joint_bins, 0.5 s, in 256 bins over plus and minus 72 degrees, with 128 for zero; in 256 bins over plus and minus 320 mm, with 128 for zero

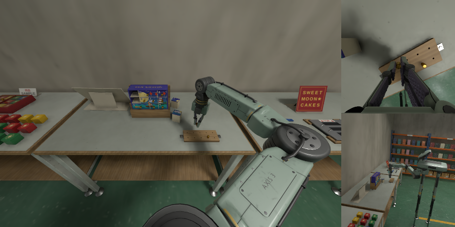R joints 52 101 -87 92 101 -92 -119, 766 -44 81, 0 0 -100, -33 -94 0, 11. Torso joints 618. Base. Head 11 39. Camera 240 17 559, 76 15 -63, 20 -98 0

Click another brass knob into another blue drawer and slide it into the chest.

89 134 125 90 131 121 137 0 128 128 128 128 128 128
